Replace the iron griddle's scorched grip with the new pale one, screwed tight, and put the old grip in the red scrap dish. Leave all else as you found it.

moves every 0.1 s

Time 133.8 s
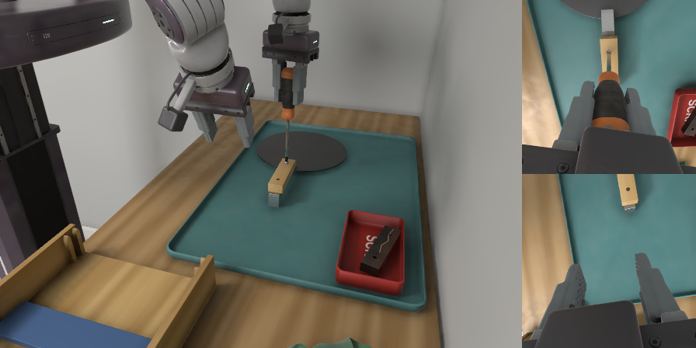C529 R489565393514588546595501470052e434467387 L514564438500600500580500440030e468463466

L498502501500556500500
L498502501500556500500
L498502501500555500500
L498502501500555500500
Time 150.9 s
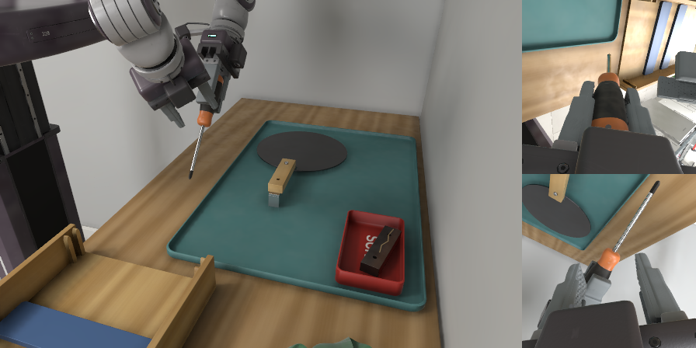C529 R473558407520575563410539482052e431455385 L475563424479572434474431432030e461458475

R489495509513533528500 L492501497497494506500
R489496509512530526500
R492496507509524521500
R494497505506516515500
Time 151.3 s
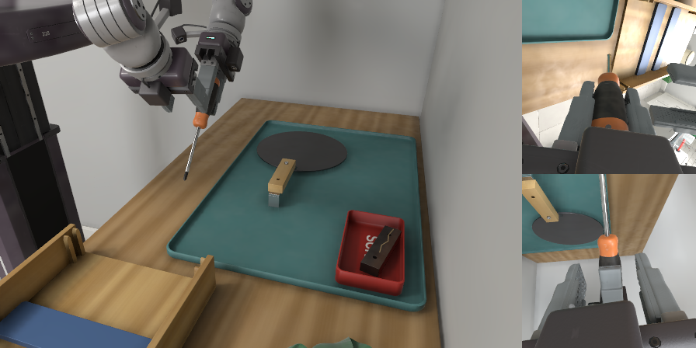C529 R470557410521571567403504526052e431454385 L474563423479571432478429433030e462459475

R496498503503508507500
R498499501501502502500
hold
hold
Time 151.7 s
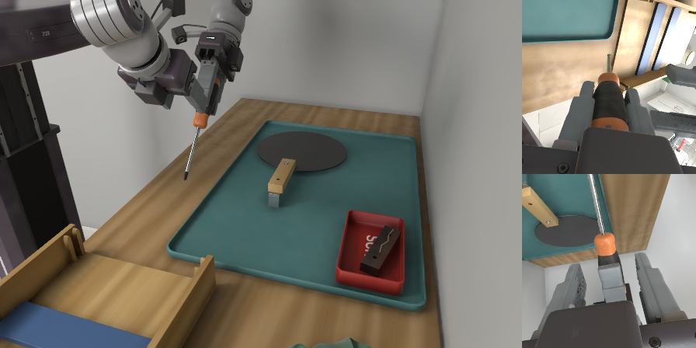C529 R469557410521571568405499530052e431453384 L474563423479571432478429433030e462459475

R502506507
R506514515
R508518520500500499500
R507519521
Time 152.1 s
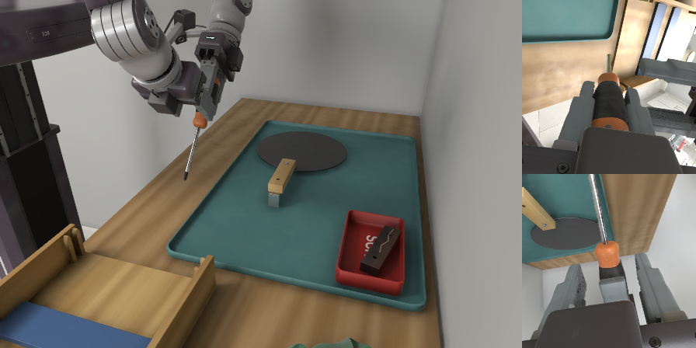C529 R472563417521570568404500530052e435458387 L474563423479571433478429433030e462459475

R506518519
R504514515
R501507508
hold
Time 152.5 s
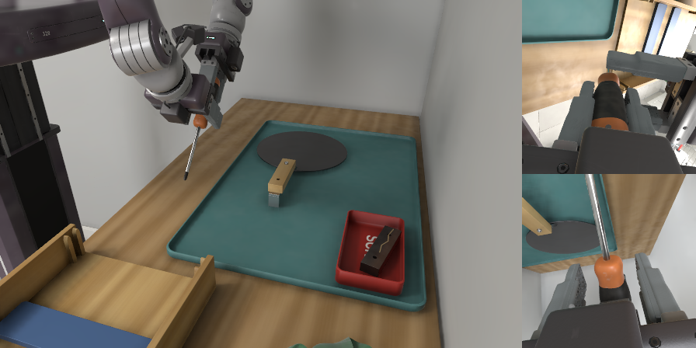C529 R474569422521570568405500530052e438463390 L474563423479571432478429433030e462459475

hold
R499500501
R499500501500500500460
R499499501500500500460
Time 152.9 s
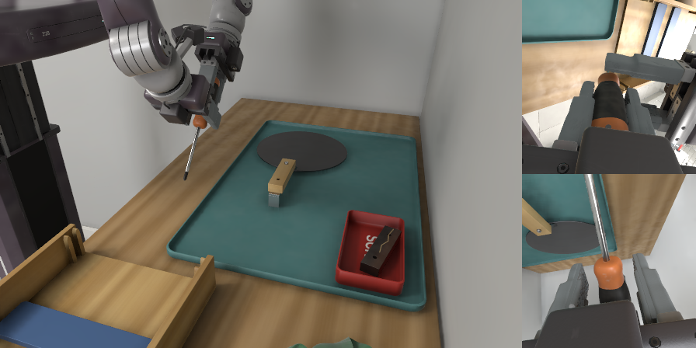C529 R474569422521570568405500530032e438463390 L474563423479571432478429433030e462459475

R499499500500500500460
R499499500500500500490
R499499500500500500490
R499499500500500500490
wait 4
L499499501500500500530
hold
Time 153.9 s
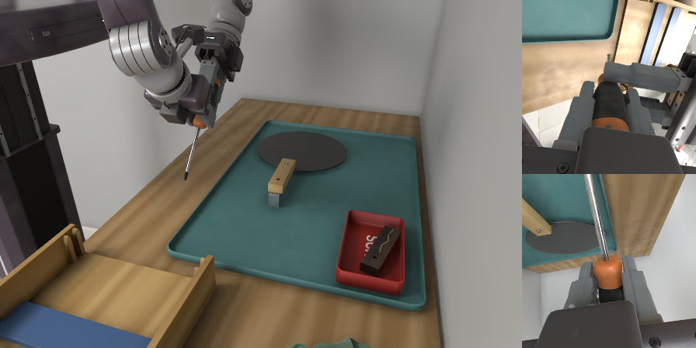C529 R474569422521570568405500530028e438463390 L474563423479571432479429433035e462459475

hold
R499499501
L500495504
L501489510
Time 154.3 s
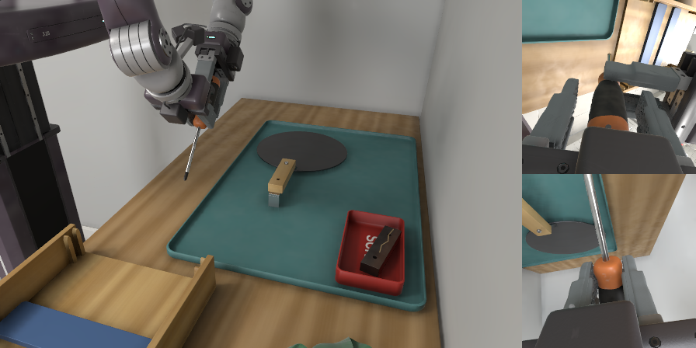C529 R474569422521570568405500530028e438463390 L474563424479571432479429433060e462459476

R498501497 L504482520501500500500
R496505490 L508474530503500499500
R496512482497497497500 L510476537509500498500
R498520474493492494500 L511485540516501496500
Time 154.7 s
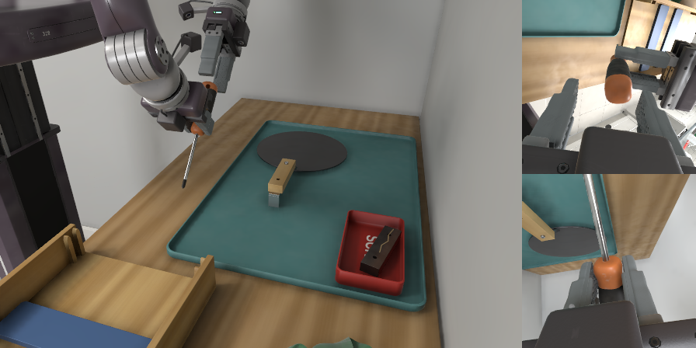C529 R473572417521571567404502528028e438466387 L478553436481575437478434428060e459449484

R504523472488486491500 L511494539521501495500
R511522478484480488500 L510499536522500494500
R516520484481475487500 L509501535522500493500
R518517489481473487500 L509501535523500493500
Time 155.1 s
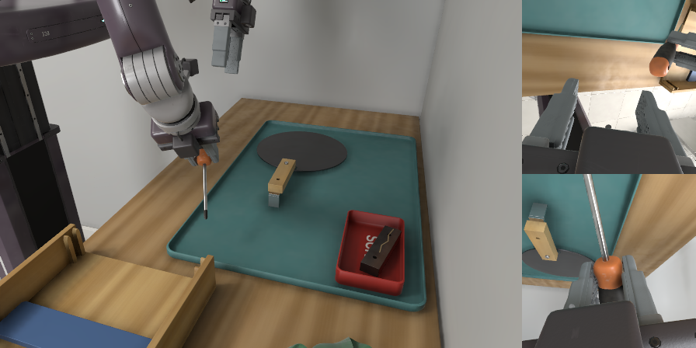C529 R477582407515582555402520496028e442472386 L482552452488592463472461412060e455440486

R518516490481472489500 L510501534522500494500
R518516490482472490500 L509501532521500494500
R518516490483471491500 L508500527518500495500
R517515489484470493500 L506499520514500496500
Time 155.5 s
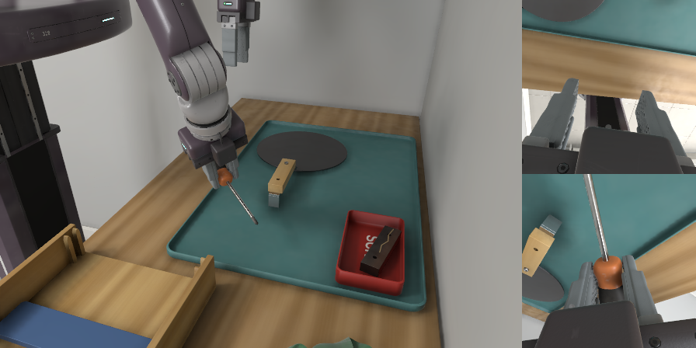C529 R485590402507593536418527449028e447477391 L487553466497600492470491405060e454437484

R517515489484470495500 L503499512509500497500
R517517489485469497500 L501499505
R516519490486470498500
R514521491488474499500
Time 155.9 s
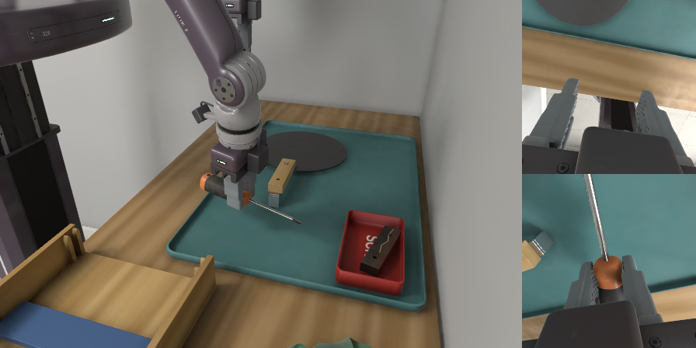C529 R493598397499599516452514413028e453485396 L488553469500600500470500405060e454437483

R510522494491482500500
R505522497495490500500
R501521499
R499518500
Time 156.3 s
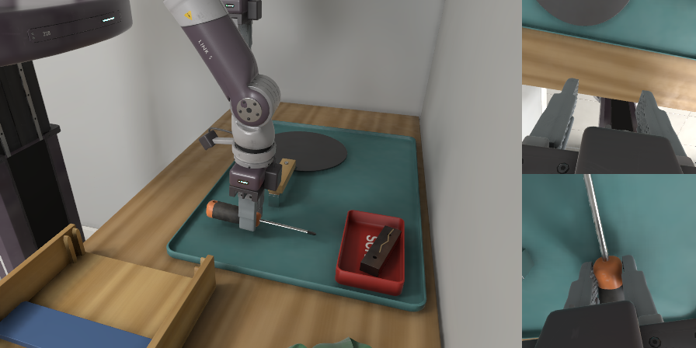C529 R497608395496600508469506405028e455497398 L488553469500600500470500405060e454437483

R498513500500500500500
hold
hold
hold
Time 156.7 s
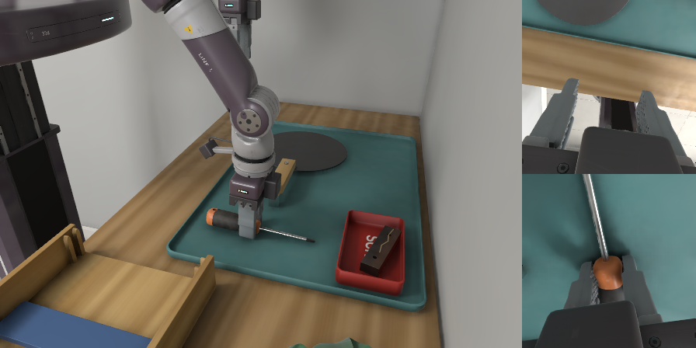C529 R497611395496600508469506405028e455500398 L488553469500600500470500405060e454437483

R500499500
hold
hold
hold
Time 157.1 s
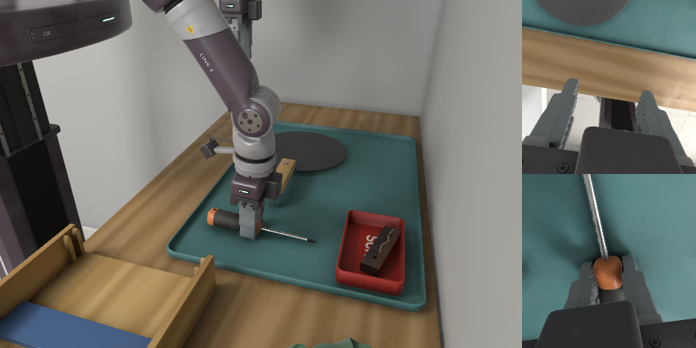C529 R497611395496600508469506405028e455500398 L488553469500600500470500405060e454437483

R498499500500500500522
hold
hold
hold
hold
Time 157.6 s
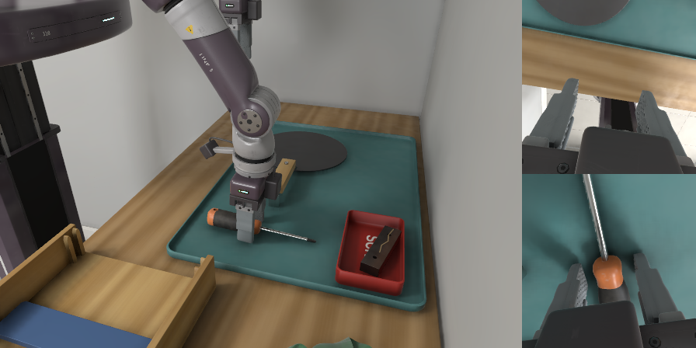C529 R497611395496600508469506405050e455500398 L488553469500600500470500405060e454437483

R499494501
R498486501
R495475501
R492464502
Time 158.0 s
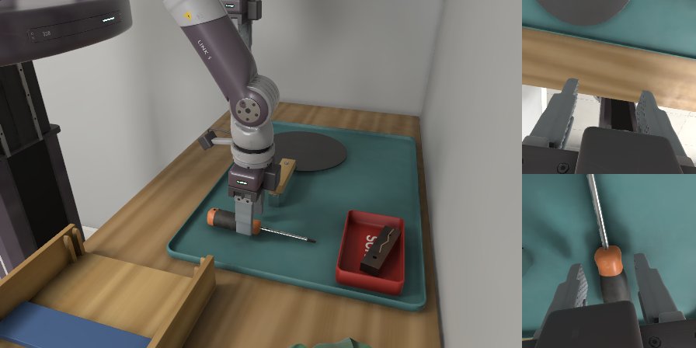C529 R496605395496600508469506405050e455494398 L488553469500600500470500405060e454437483

R488458504
R482456505
R479458506
R480461506
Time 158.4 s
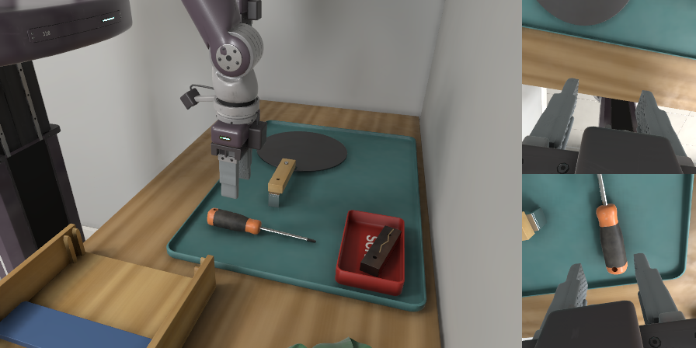C529 R490589397497600507469506405050e450474400 L488553469500600500470500405060e454437483

R484470505
R489479503
R493488502
hold
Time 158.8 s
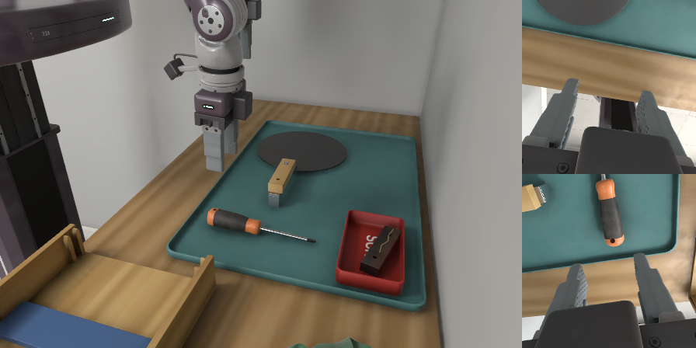C529 R485577399497600507469506405050e446464401 L488553469500600500470500405060e454437483

hold
hold
hold
hold
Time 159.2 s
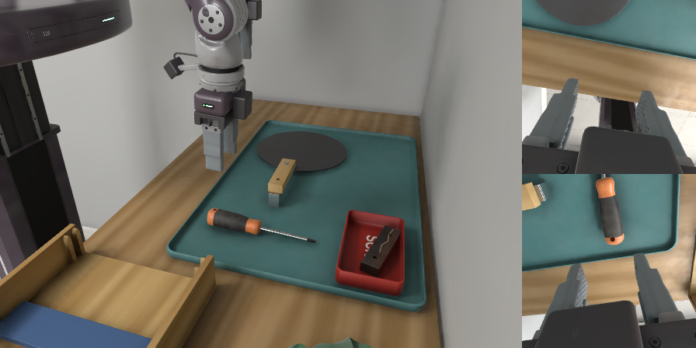C529 R485577399496600508469506405050e446464401 L488553469500600500470500405060e454437483

hold
R499499500
hold
hold
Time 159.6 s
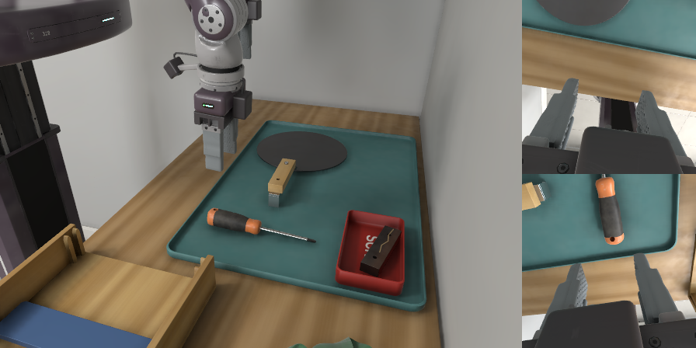C529 R484577399496600508469506405050e446464401 L488553469500600500470500405060e454437483

hold
hold
hold
hold
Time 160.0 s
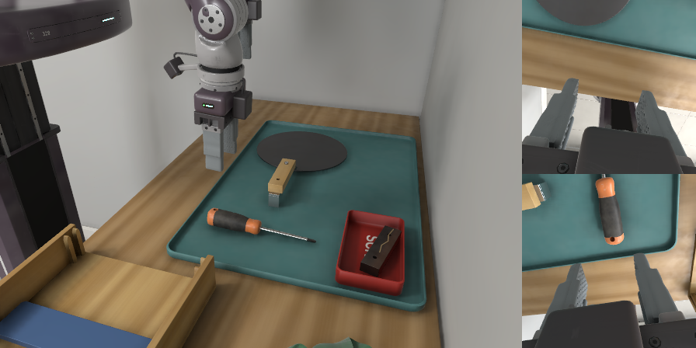C529 R485577399496600508469506405050e446464401 L488553469500600500470500405060e454437483

done
